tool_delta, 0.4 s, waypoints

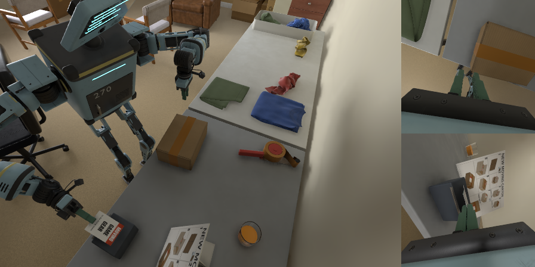R -386 792 210, 86 26 -43, 24 -96 -10, 0. L -60 678 801, 0 100 0, -29 0 -96, 21. Base. Camera 905, 2 78 63, 100 -3 0

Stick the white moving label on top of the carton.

R499548487501500500500 L500500500499501501500 B500500500
